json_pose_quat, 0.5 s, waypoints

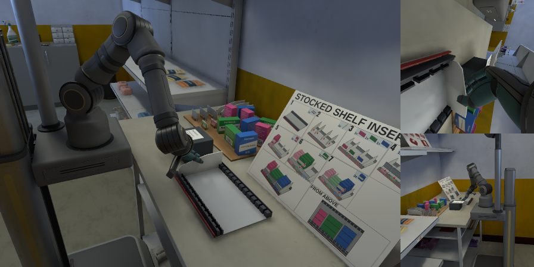R 352 -227 56, 75 0 -67, -10 99 -11, 14, tips 13 26 104, 18 53 105, 3 53 106. Base. Camera 45 -867 495, 40 81 -44, 90 -43 3
{"arm": {"position": [0.352, -0.227, 0.056], "rotation": [0.407, -0.069, 0.910, -0.030], "gripper": 0.014, "thumb": [0.013, 0.026, 0.104], "index": [0.018, 0.053, 0.105], "middle": [0.003, 0.053, 0.106]}, "base": [0.000, 0.000, 0.000]}

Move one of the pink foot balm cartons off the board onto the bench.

{"arm": {"position": [0.365, -0.214, 0.100], "rotation": [0.403, -0.166, 0.900, 0.010], "gripper": 0.019, "thumb": [0.013, 0.022, 0.104], "index": [0.018, 0.057, 0.105], "middle": [0.004, 0.057, 0.106]}}
